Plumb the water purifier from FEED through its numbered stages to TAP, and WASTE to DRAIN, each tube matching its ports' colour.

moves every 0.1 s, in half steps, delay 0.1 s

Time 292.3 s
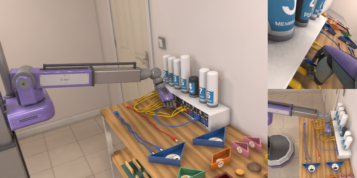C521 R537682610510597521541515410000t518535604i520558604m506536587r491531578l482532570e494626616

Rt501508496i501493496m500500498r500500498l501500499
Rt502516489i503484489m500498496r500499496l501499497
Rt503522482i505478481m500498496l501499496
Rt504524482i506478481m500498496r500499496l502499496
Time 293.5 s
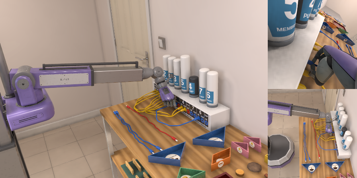C521 R539682611512597520532516406000t515539605i519555602m507532574r492528568l483531558e498626619

hold
R516502515
Rm500500498r500501497
hold
R511500511499496502500t507524479i505478481m500501500r500500499l500500502
R503498503499490502500t505513490i502489492m500500503r500500503l500500506
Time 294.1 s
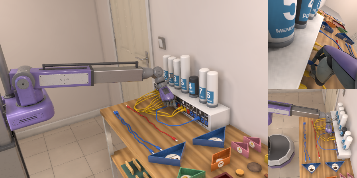C521 R539682611512597521531516406000t514539605i519556603m507532570r492529564l483531556e498626619

R498498499499488502500t503498497i500503500m500502509r500502510l500501512
R496498499t502492500i498509502m500503514r500502508l500501508
R493496497499494497500t501491501i498509503m499504513
R484496492503496493500t501491503i497508503r499501503l500501502
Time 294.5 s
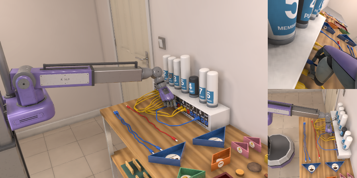C521 R539682611511597521536516408000t517535603i519561604m507534581r492530574l483531565e496625618

R475494488504494489500t501493501i499503501r499501503l500501502
R469490486506494485500t501497500i500500499m500500501l500501502
R473488488504496489500t500501499i500499499r500500502l500501502
R484492492503498493500t500503499l500501502
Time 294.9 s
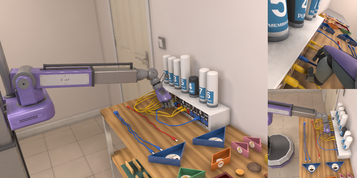C521 R534681609518595524541515410008t518528605i518565605m506536587r491531577l482532567e486625613

Ri500499500l500500502
Rl500500503
Rl500500501
R496496499t500499500i500501500l500500501
R493490497l500500501
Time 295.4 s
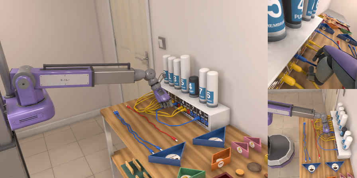C521 R534680608519595525541515410005t518531604i518565605m506536587r491531578l482532570e485625613

R488484493
R482478487500504500500
R474472479502512501500
R469472473502522501500
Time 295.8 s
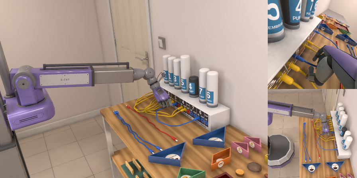C521 R532678607519595525541515410006t518530604i518566605m506536587r491531578l482532570e483623612

R468474466502534501500
R474484462502546501500
R479492460502552501500
R483498461500552500500
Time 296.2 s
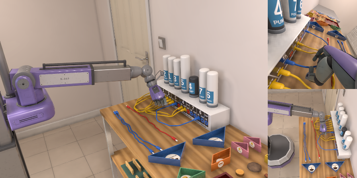C521 R526674600525595521517517403006t518530604i518566605m506536587r491531578l482532570e481619610

R486500465500546500500
R490500475500534500500
R494500483501522503500
hold
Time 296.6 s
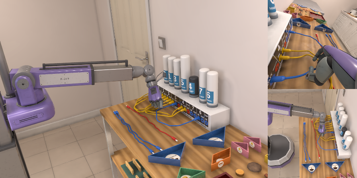C521 R524674594530594514490518402006t518530604i518566605m506536587r491531578l482532570e484619609

hold
R498498499
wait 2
B499496500
B498485500
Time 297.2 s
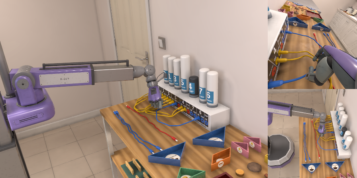C521 R524674594529595513488518402006t518530604i518566605m506536587r491531578l482532570e485619608

B495469500
B493455500
B492446501
B491443501
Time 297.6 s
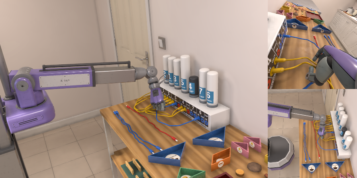C521 R528674580529595513488518402006t518530604i518566605m506536587r491531578l482532570e490619592

B491445500
B493453500
B495465500
B497481500
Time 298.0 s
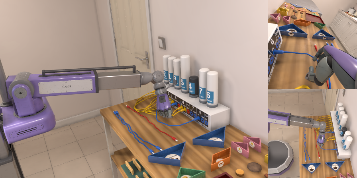C521 R534674561529595514488518402006t518530604i518566605m506536587r491531578l482532570e495619577

hold
hold
hold
hold
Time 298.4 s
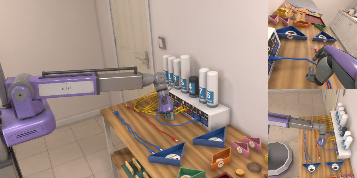C521 R535674558529595513488518402006t518530604i518566605m506536587r491531578l482532570e496619572

hold
hold
hold
R498500495500506500500
R495502490500512500500
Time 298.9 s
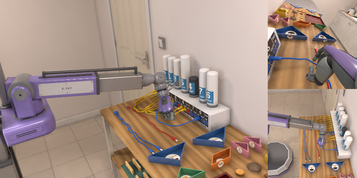C521 R535674557529595513488518402006t518530604i518566605m506536587r491531578l482532570e496619572

R492504482500522500500
R488506476503534499500
R486510469503544499500
R484512462503552499500
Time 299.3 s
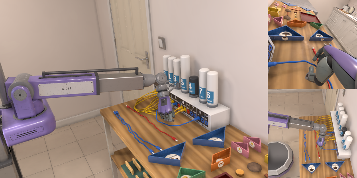C521 R534675554531595509471519406006t518530604i518566605m506536587r491531578l482532570e499620570

R484512458500558500500
R482512457500560500500
R484512458500558500500
R483512459503556499500
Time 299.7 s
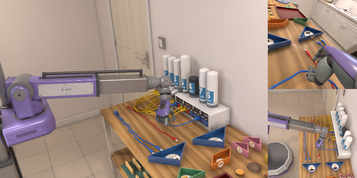C521 R531678546533594497439519423006t518530604i518566605m506536587r491531578l482532570e505623565

R484512462503550499500
R486510469501542498500
R491506478500530500500
R493504485500520500500
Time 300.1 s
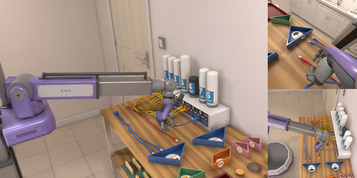C521 R528680539532594488418521446006t518530604i518566605m506536587r491531578l482532570e509624559

R497500492500510500500
hold
hold
hold
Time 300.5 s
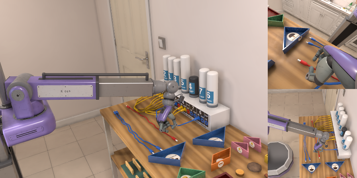C521 R528681537531594486415521452006t518530604i518566605m506536587r491531578l482532570e510625558

R502504494499500502500
R504510489498500506500
R510520480494500511500
R512526475493498512500
R512530475494498511500
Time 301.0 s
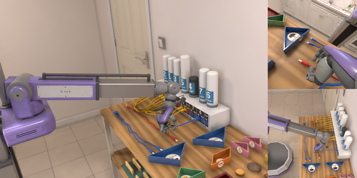C521 R529683535527595483414516452006t518530604i518566605m506536587r491531578l482532570e514629556

R508528484495500507500
R503524493
R501522498499500502500
R499516497
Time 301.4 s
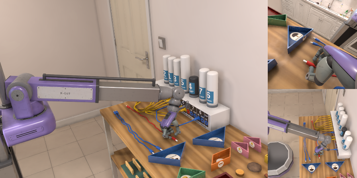C521 R530688532523596481414511451006t518530604i518566605m506536587r491531578l482532570e517633555

R498510499
hold
Rt500503500i500498501
Rt500505500i500497501
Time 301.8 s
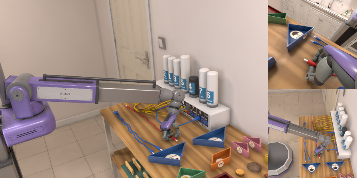C521 R530691532522596481414510451006t518530604i518565604m506536587r491531578l482532570e517635555

Ri500497501
Ri500496500
Rt500502500i500496500
Rt500498500i500500501
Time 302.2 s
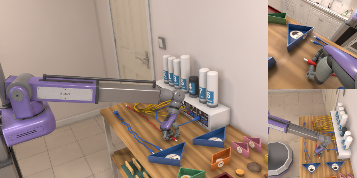C521 R530691532522596481414510451000t518534604i519560604m506536587r491531578l482532570e517635555

Rt501508495i502492495m500499498r500500498l501500499
Rt502519488i504483488m500498496r500499496l501499496
Rt504526482i506477481m500498496l502499496
Rt503523484i504480484m500498496r500499496l502499496
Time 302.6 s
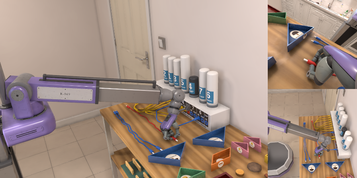C521 R530691532522596481414510451000t518536603i519558602m506535584r491531576l482532568e517636555

Rt503522486i504482488m500498496r500499496l502500496
Rt502518489i503487492m500499496r500499496l501499496
Rt502516490i502488494m501499496r500499496l501499496
Rt502519487i503486491m501499496r500499496l500499496
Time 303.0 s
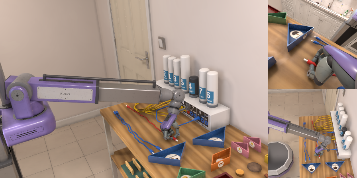C521 R530691532522596481414510451000t518536605i519557602m506533579r492529572l484531562e517635555

Rt503521484i504483488m500499496r500499496
Rt503524481i504481485m500499496r500499496l500500498
Rt504527478i505478482m500499496r500499496l500501498
R499498497m500500496r500500496
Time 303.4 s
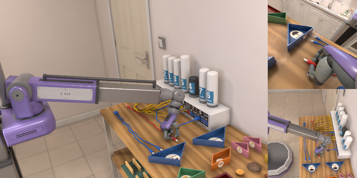C521 R530691532522596481414510451000t518536604i519557602m507532574r492528568l483530558e517635555

R499492497
R499480497t504526477m500501498r500500497
R498466499t503523481i504481486m500501497r500500497l500500499
R499452504500496500500t503519485i503484490m500500497r500500496l500500498
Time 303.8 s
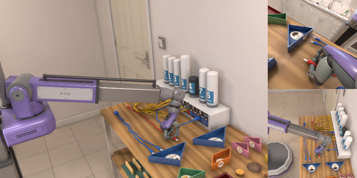C521 R530688532522596481414510451000t518537605i519557603m507532571r492528565l483531556e517633555

R499444508501492498500t502515488i502488493r500500496
R500440517501482498500t502513489i502490494
R503442527501470496500t502513490r500501499l501500501
R504448540503458497500
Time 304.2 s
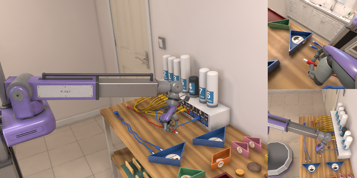C521 R531678534524596483418511444000t518537605i520558604m507532569r492528563l483531554e515626557

R505454549504450495500
R505464553504444495500
R505472553504440495500i501488493m500501501l500500502
R507482556506440496500
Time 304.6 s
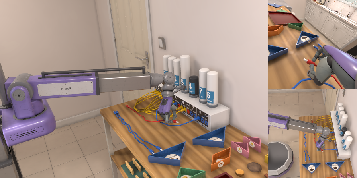C521 R532671544531595495441515421000t518537604i520558604m507532569r492529563l483531555e507617565

R507490556508442497500t502514490i501487492
R507496556508442497500
R507500554508440497500t502516488i499486490
R507504554507440498500t502518486i503484489
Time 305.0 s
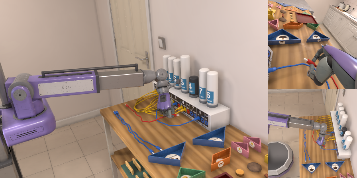C521 R534669555531594511476519405000t518537604i519558604m507533570r492529563l483531556e498615571

R507508556507442498500t502521484i504482487
R507512554509442499500t503523481i504480484
R510518553509442499500t504525479i505478482
R513522550508448501500t504526477i506478481
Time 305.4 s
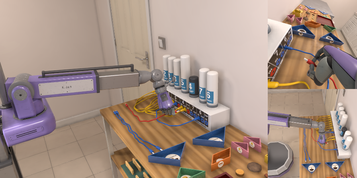C521 R536672568522593528519525405000t519537604i519557603m507533570r492529563l483531556e491616573

R519526546506458500500
R528528538504470501500i505478482
R537532533502482501500
R538530525502492501500
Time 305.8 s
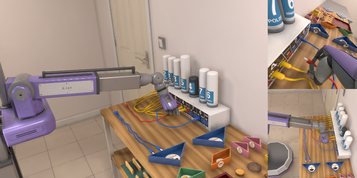C521 R540677576514593535539527412000t519537604i519557603m507533570r492529563l483531556e495620575

R536526518t502522481i504481486m500500499
R526516510t501519485i503484490m500499498r500500498l501500499
R517510506t501515488i502488493
R506504502t501512489i502490494
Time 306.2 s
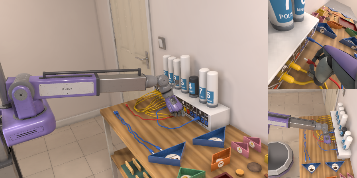C521 R546681579514592535540528413000t518537605i519558604m507532569r492529563l483531555e501624578

Rm500500501l500500501
hold
hold
Rt501512490i499488492r499500500l501500502
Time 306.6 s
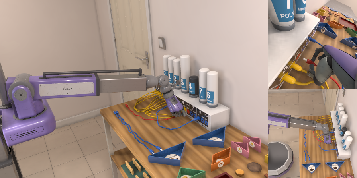C521 R546682579514592535540528412000t519537604i523559604m507532569r492529562l483531555e501624578

R504500500499500504500
R512502502496502511500
R518502504492504516500i502489494m500501500
R519498507491504518500
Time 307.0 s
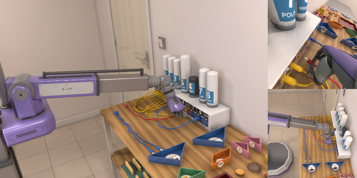C521 R548682580509594533537528411000t520537604i519559604m507532569r492529563l483531556e506624580

R515496506493502512500
R513494505497500507500
R509496504
R509496504
